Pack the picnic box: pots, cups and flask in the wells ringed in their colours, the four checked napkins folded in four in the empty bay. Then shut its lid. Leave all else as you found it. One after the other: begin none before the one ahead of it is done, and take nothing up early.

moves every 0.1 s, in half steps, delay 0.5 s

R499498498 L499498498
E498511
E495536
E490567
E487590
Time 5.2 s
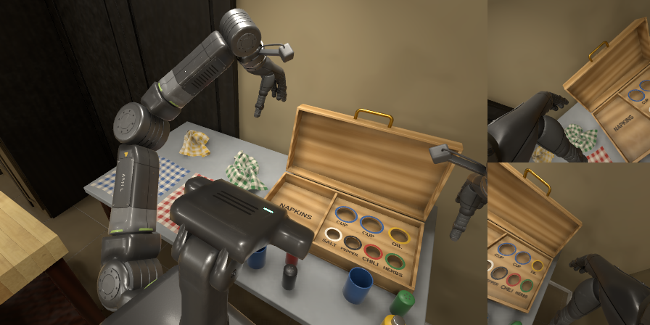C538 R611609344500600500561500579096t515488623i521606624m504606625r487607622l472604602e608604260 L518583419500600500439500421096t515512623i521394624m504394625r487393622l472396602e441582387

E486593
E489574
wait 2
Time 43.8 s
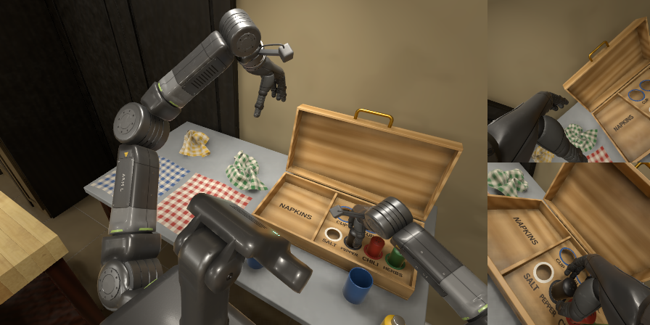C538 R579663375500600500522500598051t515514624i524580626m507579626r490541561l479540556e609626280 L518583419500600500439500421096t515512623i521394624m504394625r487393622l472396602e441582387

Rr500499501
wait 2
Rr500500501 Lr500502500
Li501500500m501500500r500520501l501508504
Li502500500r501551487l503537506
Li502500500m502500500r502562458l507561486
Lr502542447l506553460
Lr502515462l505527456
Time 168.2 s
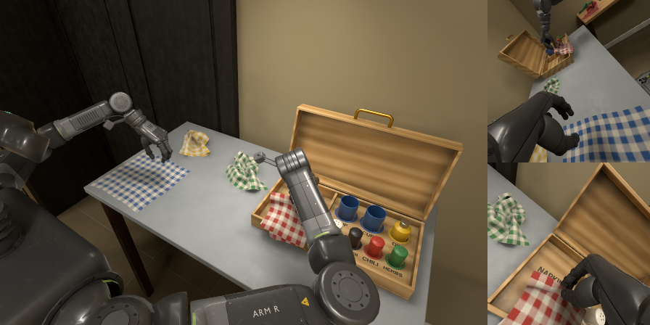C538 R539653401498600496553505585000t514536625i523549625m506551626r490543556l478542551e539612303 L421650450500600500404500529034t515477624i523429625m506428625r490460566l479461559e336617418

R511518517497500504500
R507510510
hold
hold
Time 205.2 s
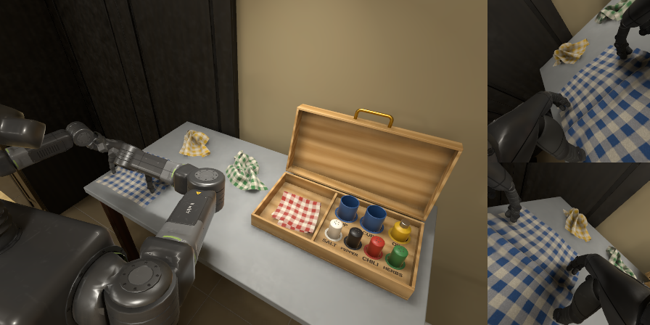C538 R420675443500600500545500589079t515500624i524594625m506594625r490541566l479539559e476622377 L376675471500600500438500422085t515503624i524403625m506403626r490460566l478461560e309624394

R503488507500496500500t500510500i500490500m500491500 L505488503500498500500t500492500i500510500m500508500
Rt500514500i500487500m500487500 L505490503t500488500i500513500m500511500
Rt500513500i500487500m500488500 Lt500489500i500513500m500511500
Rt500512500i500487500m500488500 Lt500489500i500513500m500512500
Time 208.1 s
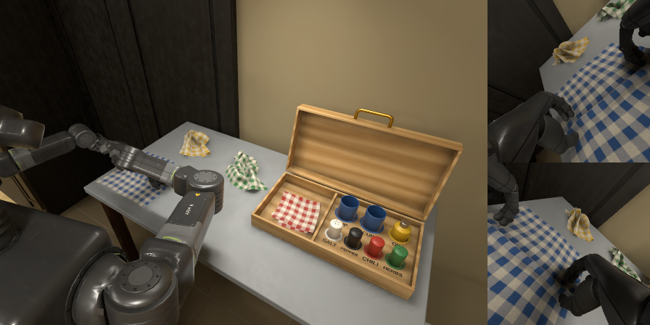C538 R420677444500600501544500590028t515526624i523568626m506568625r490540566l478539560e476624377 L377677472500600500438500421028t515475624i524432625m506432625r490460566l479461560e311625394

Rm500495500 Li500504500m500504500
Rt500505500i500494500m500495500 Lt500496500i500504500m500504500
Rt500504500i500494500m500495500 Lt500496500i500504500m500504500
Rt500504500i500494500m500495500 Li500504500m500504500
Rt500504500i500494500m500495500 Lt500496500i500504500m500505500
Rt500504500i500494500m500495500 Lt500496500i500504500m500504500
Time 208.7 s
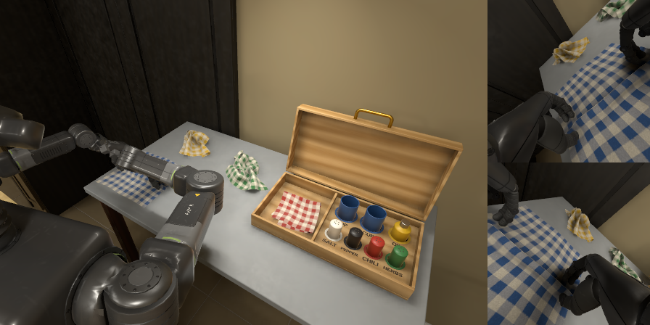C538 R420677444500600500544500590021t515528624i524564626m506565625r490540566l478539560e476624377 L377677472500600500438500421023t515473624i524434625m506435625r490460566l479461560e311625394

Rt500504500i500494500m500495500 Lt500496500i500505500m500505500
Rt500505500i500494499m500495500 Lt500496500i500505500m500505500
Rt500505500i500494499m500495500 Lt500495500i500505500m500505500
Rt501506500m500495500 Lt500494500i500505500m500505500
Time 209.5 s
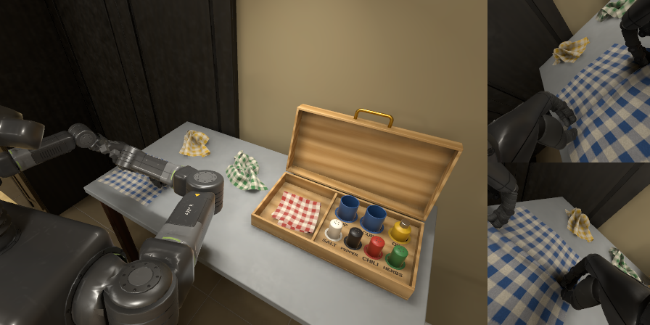C538 R420677444500600500544500590000t514536625i524550626m506553626r490540566l478539560e475624377 L377677472500600500438500421008t515467625i524445625m506445626r490460566l479461560e311625394

Rr500500497l501501497 Lt501489497i499504499m499505498r500500499
Rr500500497l501501497 Lt501481494i497508497m499509496r500500497l500500498
Rr500500497 Lt502475491i496511496m498511494l501500497
Rr500500497l500500498 Lt502475491r500500497
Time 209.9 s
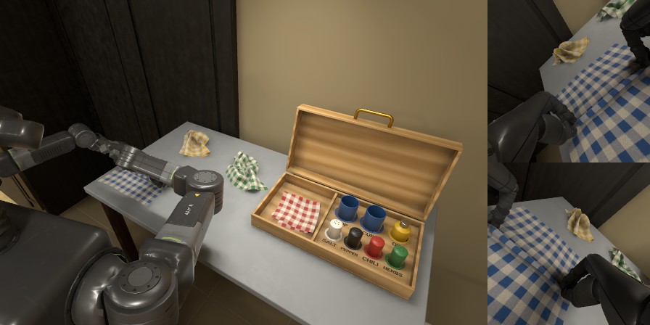C538 R420677444500600500544500590000t515539625i524548625m506548625r490540566l478539559e475624377 L377677471500600500438500421000t515464626i524449626m507449626r490460566l479461560e311625394

Rr500500497l500500498 Lr500500497l501499497
Rl500500498 Lr500500497
Rr500501497l500501498 Lr500500497l500500498
Rl500501498 Lr500500497l500500498
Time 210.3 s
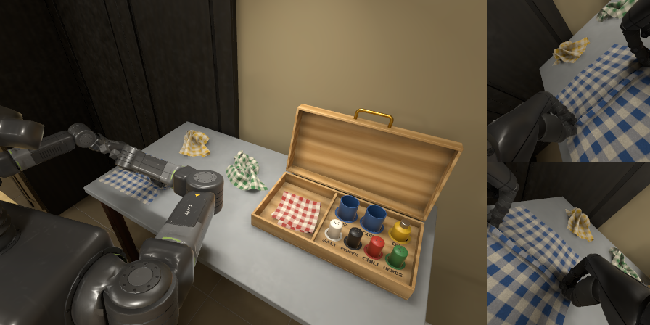C538 R420677444500600500544500590000t514541624i524545624m507548625r490540562l479540556e475624377 L377677472500600500438500421000t515463626i524451625m507451627r490460565l478461559e311625394

Ll500500498
Lr500500498
Rt502509497i499499500m499499499r500501500 Lt501484494i498504498m503502498
Rt501486502i502518504m501520503r500500503l501499502 Lt500509500i501483503m504483503r500500502l500500502
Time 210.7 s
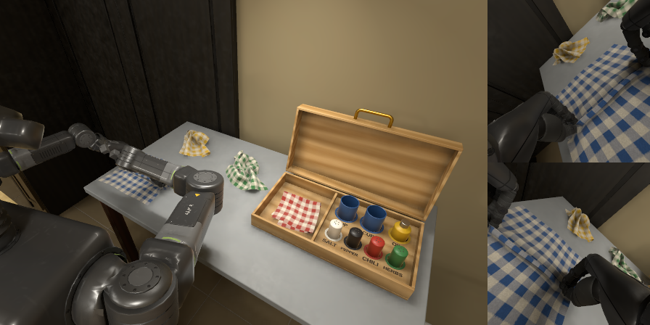C538 R420677444500600500544500590000t514542624i524546624m507548625r490540559l479540553e475624377 L377677472500600500438500421000t515462626i525451625m503454625r490460561l479460555e311625394

Rt501466502i501543503m501541502r500499504l501498506 Lt500533500i501460502m501460503r500500506l500501503
Rt501459502i501545502m501542501r500499508l500499504 Lt499542499i500460501m501454500
Rt500462498i499544497m499535498l500499503 Lt499537498i498465498m501459497
Rt500481498i496530493m499518497l500500502 Lt500517498i496477495m501471495r500500502l500500502
Ri496525490m499506499 Lt500507498i497487496m501481495r500500502
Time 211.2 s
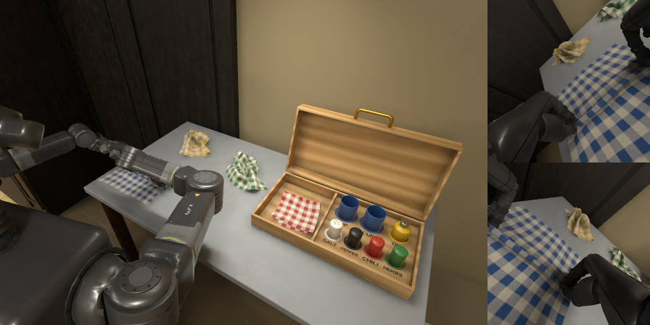C538 R420677444500600500544500590000t514542624i525547625m506549625r490541557l478541552e475624377 L377677472500600500438500421000t516461626i525450625m504452625r491460558l479460553e311625394

Ri498513495l500500503 Lt500503499m501490497
Rt500501500i501498501 Lt500498501i500505501m500507502l500500502
Rt500508501i502487504m500495501l500500501 Lt500491502i501510503m500515504r499499498l501500500
Rt500512502i502485504m500493501r500500497l501500497 Lt500493501r500500497l501499498
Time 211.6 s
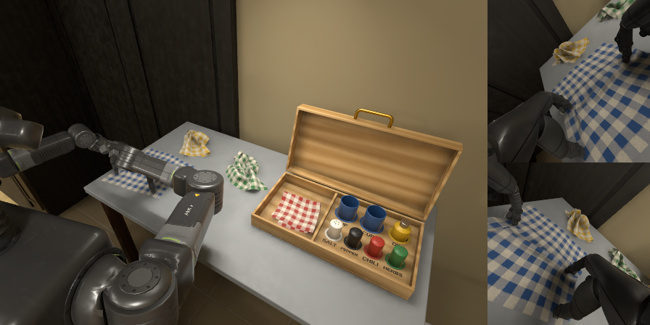C538 R420677444500600501543499590078t515500625i524590628m507595626r490540565l479539557e476624377 L377677471501600500438501421081t515501625i525407626m506405625r491460564l479461556e310625394

Rt500509501m500494501
Rt500504500i500497500m500497500 Lt500499500i500501500r500500497l500500498
Rt500500499i500500499r500500497l500500498 Ll500500498
Rl500501498 Lt500501500r499499498l500500499
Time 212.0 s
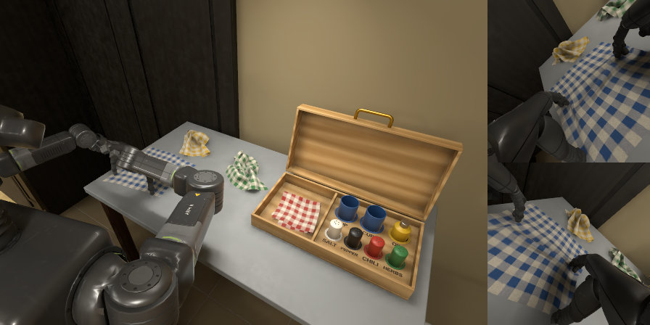C538 R420677444500600501544499590090t515496624i522604624m506599625r490540566l479539560e476624377 L377677472500600500438500421091t515504624i523400624m507397623r491460566l478461558e311625394

Ri500499500m500498501r499501499l500501499 Lm500501500r500499500l500500501
Rt500501500m500498501 Lt500501499r500500501
Ri500498500r500500502l500500502 Lt500502499i500499499r500500502l500501502
Ri500499500
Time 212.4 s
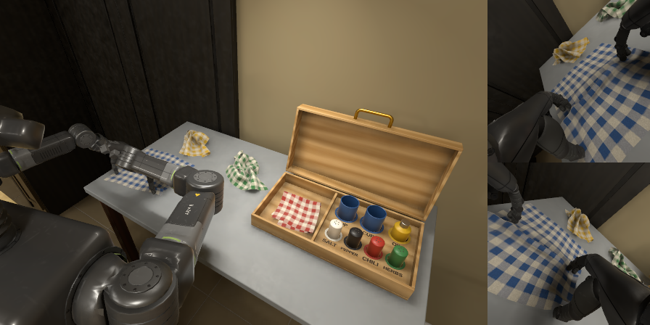C538 R420677444500600501544499590076t515503625i523593626m507594625r490540563l479539557e476624377 L377677472501600500438501421078t515499625i524407626m506405625r490460562l479460556e311625394

Rt499500500r500500502 Lt501500500i500500499m500502500r500500502
Rl500500501 Lt500499500i500501500l501500501
Rr500500502
Rl500500501 Li500501500
Lt500499500i500501500l500500501
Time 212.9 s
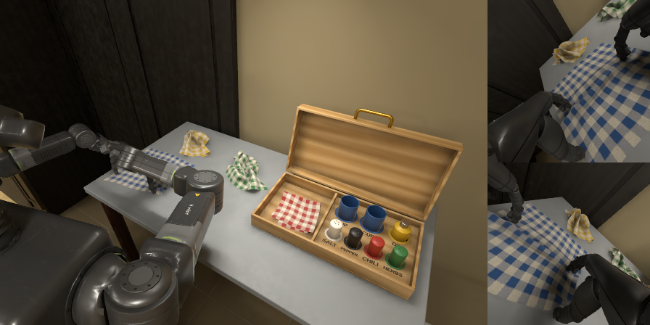C538 R420677445500600501544499590076t515502625i523592625m507594625r490541562l479540556e475624377 L377677472501600500438501421080t515501624i524407626m507405625r490460563l478461557e311625394

Lm500502500r500500501
Lt500498500i500501500
hold
Lm500502501
Rl501499501 Lm500503501
Li500501500
Lt500498500
L499504496
Li500501500m500502500
hold
Li500501500m500503500
Lt500498500i500501500
hold
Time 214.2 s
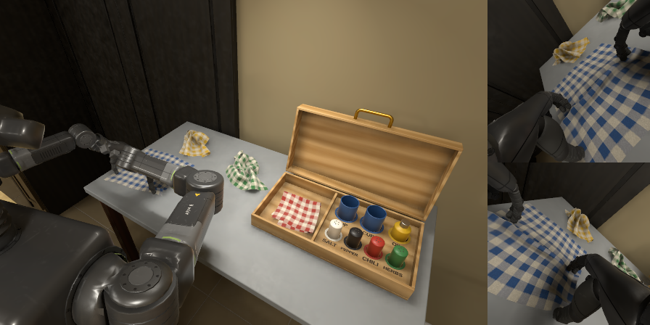C538 R420677445500600501544499590076t515502625i523592625m507594625r490541565l479539559e475624377 L377677472501600501438501421074t515498624i523410625m506408625r490460565l479461559e310625394

Li500501500
Li500501500
Lm500502500
Lt500498500i500501500
R501502496 L500502498
R501496496 L500496498m500502501
R501488496 L499490496t500498501i500501501
R502476498 L499480496m500502501
R502466498 L501472496t500504500i500495500m500495500r500500501l500500501
R501456496500494500500t500494500i500505500m500505500r500500501l500500501e507472505 L501464496t500508500i500491500m500490500
R501450496500488500500 L501458496500504500500
R501462496500480500500 L500460492500512500500
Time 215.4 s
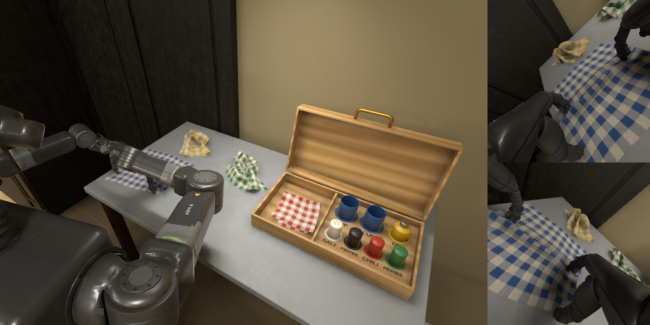C538 R420677444500600501544499590075t515502625i523592625m507594625r490541565l479539559e476624377 L377677472500600500438500421070t515496624i523412625m507411625r490460565l479461559e311625394

R499480494500472500500 L498468488500520500500
R498490492500468500500 L497478486500524500500
R497492493500468500500 L495486485500526500500
R499494494500468500500 L495492485500528500500
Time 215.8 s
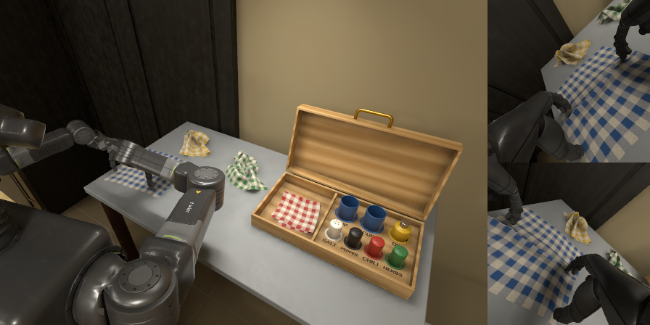C538 R420671444500600500542500591077t514501625i523593625m507593626r490541565l479539559e477620377 L377672471500600500438500421076t515499624i523407626m507407626r490460566l478461559e310623394

R498494492500468502500 L497494484500528500500
R499494494500468502500 L497494484500528500500
R497494493500468500500e520492496 L497492482500528500500e498494500
R499492494500468500500 L497492482500528500500
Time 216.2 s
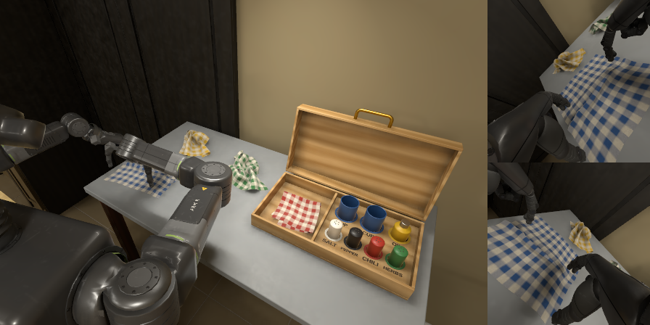C538 R420666443501600500525500597086t514496625i523597625m507597626r490541566l479539560e482618377 L376666470500600500429500430086t515503625i523403626m507402626r490460566l478461560e309621394

R498492492500468500500 L497492484500528500500
R498492492500468502500 L497494484500528500500
R497492494500468502500 L497494484500528500500
R499492494500468500500 L497494482500528502500
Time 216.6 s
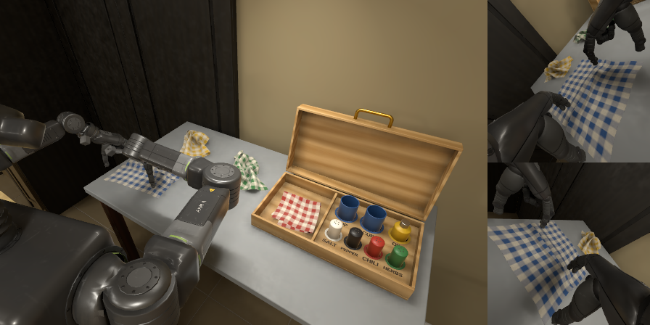C538 R419665443500600500502500600086t514496625i523597625m507597626r490541566l479539560e487618376 L375665467500600500416500445086t515503625i523403626m507402626r490460566l478461560e308622393

R499494494500468500500 L497492484500528502500
R499494494500468500500 L497492484500528500500
R499494494500470500500 L495492485498528500500
R498492492500470502500 L495492483498528500500
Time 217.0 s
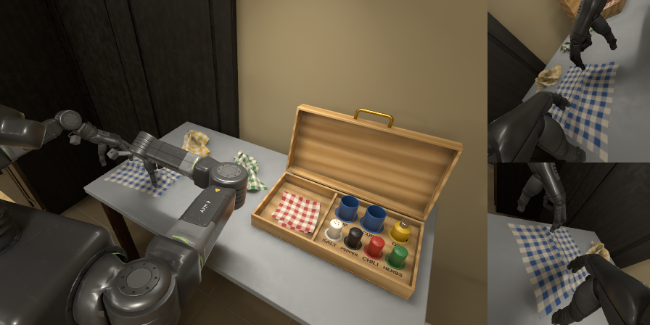C538 R418664441500600500478500598086t514496625i523597625m507597626r490541566l479539560e491617375 L374664464501600500407501464086t515503625i523403626m507402625r490460566l478461560e308621394

R498492492500468502500 L497492484500528500500
R498492492500468500500e502496500 L497492484500526500500
R498494492500468500500e500496500 L497492484500526500500
R499494494500468500500 L495492485500528500500
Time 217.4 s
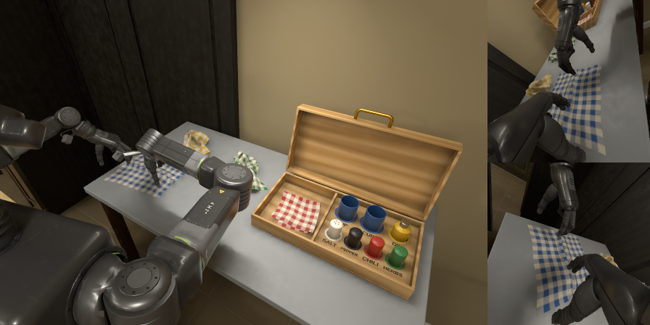C538 R418663441501600500456500590086t515496625i523597625m507597626r490541566l479539560e494617374 L373663461500600501401500484086t515503625i523403626m507402626r490460566l478461560e309621394

R499494494500468500500 L497492482500528500500
R497492493500468500500 L497492484500526502500
R497492493500470500500 L497492484500524502500
R499494494500474500500 L497494486500522500500
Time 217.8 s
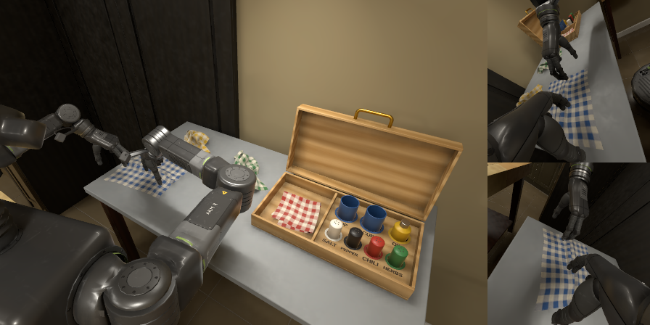C538 R417662440500600500437500578086t514496625i523597625m507597626r490541566l479539560e495617373 L372662458500600500400500504086t515503625i523403626m507402625r490460566l478461560e311621396

R499496494500478500500 L498496490500518500500
R501496496500484500500 L498496492500512500500
R501496496500490502500 L501496494500508500500
hold
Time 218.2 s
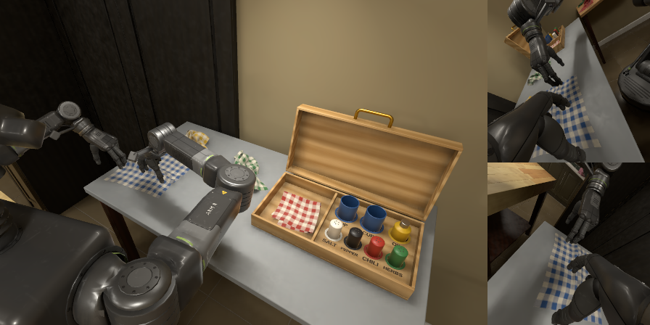C538 R416661439500600500421500561086t515496625i523597625m507597626r490541566l479539560e494617373 L371661455500600500403500523086t515503625i523403626m507402625r490460566l478461560e313621397

hold
hold
R499504496t500503500i500497500m500497500 L502504498500498502500t500497500i500502500m500503500
R499512494500502500500t500508500i500491500m500492500 L500512500t500492500i500507500m500509500
